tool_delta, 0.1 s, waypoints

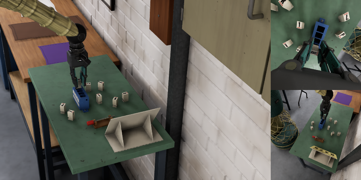R -230 1057 1696, 0 100 0, -92 0 -40, 23. Camera 1166, 1 54 84, 100 -2 0

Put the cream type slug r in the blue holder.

R501501508500500500478
